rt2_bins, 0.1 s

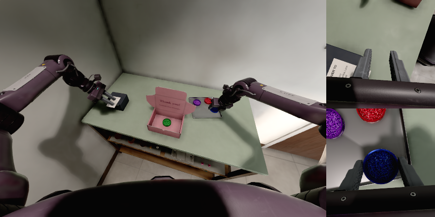R 579 -374 64, 34 -4 -94, -14 -99 0, 58. L 580 288 163, 0 -57 -82, -100 0 0, 30. Base. Head -2 52. Camera 132 -3 655, 61 -2 -79, -3 -100 0

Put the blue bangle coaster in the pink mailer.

0 124 132 135 128 128 128 129 128 128 128 128 128 128 186 128 128 128 128 128
